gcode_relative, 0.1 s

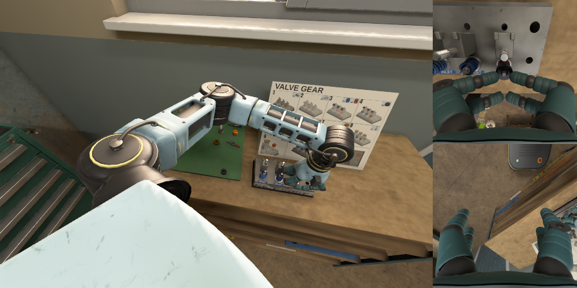R 374 -264 304, 0 0 -100, 0 100 0, 112, tips 19 -66 131, 19 66 131, -19 66 131, -19 -66 131. L 465 69 64, 2 1 -100, 64 -77 1, 13, tips 19 14 106, 19 -15 106, -19 -9 107, -19 9 107. Base. Head 51 50. Camera 98 58 566, 40 50 -77, 78 -63 0

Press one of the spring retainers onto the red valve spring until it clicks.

T1 G91 G1 X0.4 Y0.0 Z-0.1
T2 G91 G1 X0.3 Y0.0 Z3.7 A0.0 B0.0 C0.0 S0.0
